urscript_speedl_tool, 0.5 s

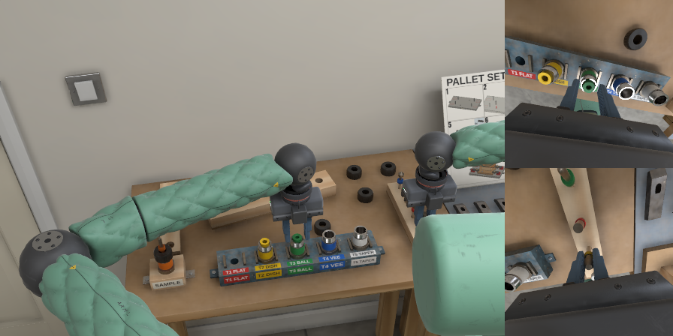R 344 972 966, 0 100 0, 99 0 12, 15. L 41 943 912, 0 100 0, 99 0 12, 35. Base. Camera 1041, -4 63 78, 100 7 0

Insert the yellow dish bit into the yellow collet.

speedl(in_tool([-0.005, -0.082, -0.121, -0.01, 0.00, 0.00]), a=5) # right
rq_move(255) # right
speedl(in_tool([-0.001, 0.000, -0.008, 0.00, 0.00, 0.00]), a=5) # left
rq_move(166) # left
set_base([0.000, 0.000, 0.000])
